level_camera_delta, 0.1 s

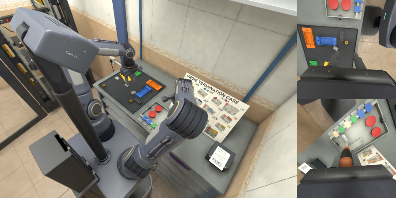R 180 708 504, 1 100 0, -28 0 96, 29. L -106 669 734, -1 100 0, -69 -1 -72, 46. Base. Camera 902, 2 76 65, 100 -2 0

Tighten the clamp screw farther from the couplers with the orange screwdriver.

R500500500500490500471 L500500500 B500500500
